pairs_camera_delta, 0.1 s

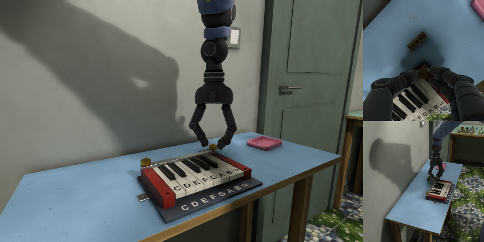R 97 61 576, 2 98 20, 97 3 -25, 26, tips 0 -25 177, 15 23 178, -15 24 178. Base. Camera 1047, -1 -98 -20

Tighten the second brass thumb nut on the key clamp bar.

position x=+0 y=+1 z=-1 rotation rx=-0.4 ry=-23.0 rz=-4.7 grip=+1 thumb thumb_x=+0 thumb_y=+0 thumb_z=+0 index index_x=+0 index_y=+0 index_z=+0 middle middle_x=+0 middle_y=+0 middle_z=+0 | base forward=+0 left=+0 turn_left=+0.0
